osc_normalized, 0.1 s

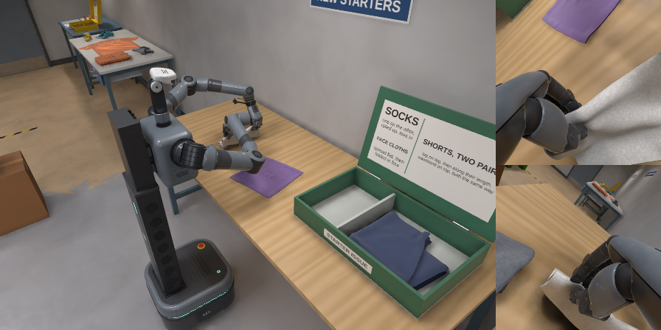R 465 223 79, -2 21 -98, -5 98 22, 0, tips 17 44 120, 25 60 125, 6 58 124, -13 53 121. L 645 239 80, -1 21 -98, -6 98 21, 0, tips 16 -43 121, 24 -58 124, 6 -58 124, -13 -52 121. Base. Camera -310 -1376 1076, 40 72 -56, 85 -52 -6

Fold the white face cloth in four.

[-0.001, -0.040, -0.030, 0.033, 0.006, 0.001, 1.00, 0.000, 0.000, 0.000, 0.000, 0.000, 0.000, 0.000, 0.000, 0.000, 0.000, 0.000, 0.000, 0.003, -0.047, -0.031, 0.018, -0.003, -0.003, 1.00, 0.000, 0.000, 0.000, 0.000, 0.000, 0.000, 0.000, 0.000, 0.000, 0.000, 0.000, 0.000, 0.000, 0.000, 0.000]
